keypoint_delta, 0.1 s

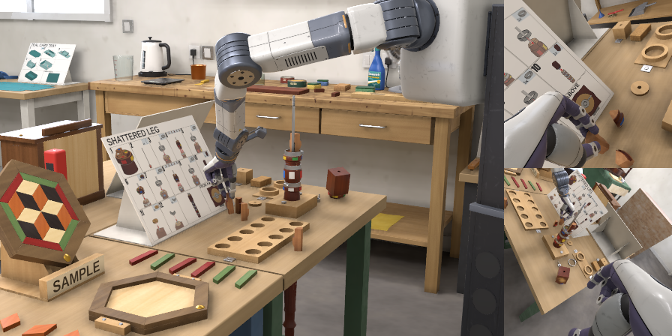R 494 217 2147, 0 100 0, -100 0 -5, 43, tips 15 7 124, 15 87 126, 6 44 74, -10 40 66, -22 39 59. L -62 527 1920, 16 98 10, 51 0 -86, 10, tips 15 -33 125, 24 -55 126, 7 -60 127, -10 -42 57, -22 -41 52. Base. Camera 587, 0 23 97, 100 0 0

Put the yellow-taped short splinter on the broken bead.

R500500500t500499500i500500500m500500500r500500500l500500500 L500490500495500508505500492t499489497i499503499m499508497r500500500l500500500 B500500500
